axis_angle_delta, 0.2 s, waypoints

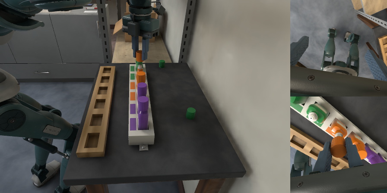R 270 -460 166, 0 0 -100, -1 -100 0, 26. L 398 124 439, 0 0 -100, 0 -100 0, 110. Base. Camera -197 -791 420, 67 44 -60, 56 -83 3

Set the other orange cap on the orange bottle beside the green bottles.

right position: 0.0 0.0 -1.5; rotation: -0.18 -0.04 -0.98 0.1; gripper: 1.8
left position: 0.0 0.0 0.0
base: 0.0 0.0 0.0
